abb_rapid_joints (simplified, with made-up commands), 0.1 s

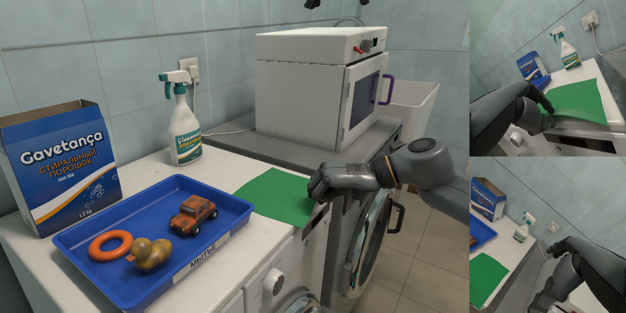R joints 99 46 -57 98 -107 98 -110, 500 35 417, 0 0 -100, 100 0 0, 96, tips 17 -13 122, 29 106 123, 6 107 125, -18 107 121. L joints -21 31 -41 118 -55 -63 100, 436 190 24, 48 2 -88, -74 -52 -42, 0, tips 17 -36 124, 25 -59 125, 6 -44 75, -13 -40 67. Torso joints 722. Camera 212 734 396, 59 -69 -43, -77 -63 -4
T_ROB_R: MoveAbsJ [99.1,45.9,-56.9,97.7,-106.8,98.0,-110.4], v10, fine, tool0;
T_ROB_R: g_MoveTo 96.0;
T_ROB_R: Set_thumb [16.8,-12.7,121.9];
T_ROB_R: Set_index [29.1,106.0,123.5];
T_ROB_R: Set_middle [5.6,107.0,124.6];
T_ROB_R: Set_ring [-18.0,106.8,121.1];
T_ROB_L: MoveAbsJ [-20.6,30.8,-41.1,117.9,-55.2,-63.0,100.5], v10, fine, tool0;
T_ROB_L: g_MoveTo 0.0;
T_ROB_L: Set_thumb [17.1,-36.1,123.8];
T_ROB_L: Set_index [24.5,-58.6,125.4];
T_ROB_L: Set_middle [5.6,-43.8,75.3];
T_ROB_L: Set_ring [-13.1,-40.3,66.8];
Set_torso [722.3];

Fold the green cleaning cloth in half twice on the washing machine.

T_ROB_R: MoveAbsJ [99.0,45.9,-56.9,97.6,-106.8,98.0,-110.5], v10, fine, tool0;
T_ROB_L: MoveAbsJ [-16.0,29.4,-39.5,123.7,-43.6,-70.6,87.7], v300, fine, tool0;
T_ROB_L: Set_thumb [17.1,-41.0,123.8];
T_ROB_L: Set_index [24.5,-51.6,125.4];
T_ROB_L: Set_middle [5.6,-43.8,75.5];
T_ROB_L: Set_ring [-13.1,-40.3,66.5];
